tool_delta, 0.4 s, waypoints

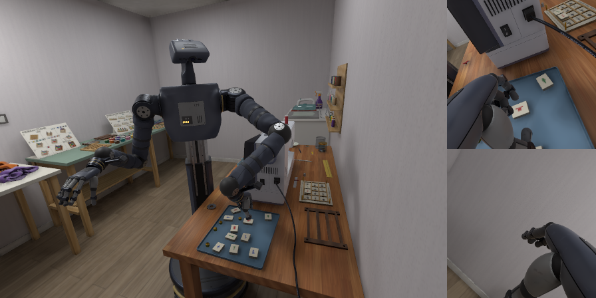R -528 377 674, -5 85 -53, -7 -53 -85, 96, tips 15 -12 123, 21 106 124, 4 106 125, -13 107 122, -28 104 102. L 81 554 801, 25 97 -4, -21 2 -98, 31, tips 16 -15 108, 16 -79 109, 6 -44 74, -10 -40 66, -21 -39 60. Base. Camera 644, -2 30 95, 100 7 0

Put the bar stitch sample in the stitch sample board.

R500500500t500500500i500500500m500500500r500500500l500500500 L420506533499507495499t500500500i500500500m500500500r500500500l500500500 B500500500
